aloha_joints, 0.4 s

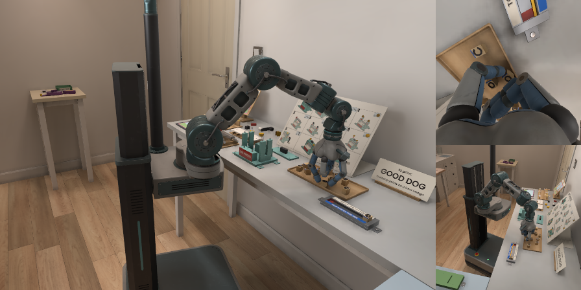R joints 92 -82 33 88 0 59 -135, 487 -236 32, 0 0 -100, -59 81 0, 25, tips 0 -22 158, -22 0 94, 0 22 158, 16 0 122. Torso joints 498. Base. Camera -178 -1048 528, 28 89 -36, 96 -29 2
[1.601, -1.439, 0.575, 1.536, -0.004, 1.029, -2.356, 0.16, 0.000, -0.022, 0.158, -0.022, 0.000, 0.094, 0.000, 0.022, 0.158, 0.016, 0.000, 0.122, 0.498, 0.000, 0.000, 0.000]

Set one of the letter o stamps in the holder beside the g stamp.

[1.601, -1.439, 0.576, 1.536, -0.003, 1.028, -2.356, 0.11, 0.000, -0.018, 0.158, -0.023, 0.000, 0.098, 0.000, 0.018, 0.158, 0.025, 0.000, 0.106, 0.498, 0.000, 0.000, 0.000]
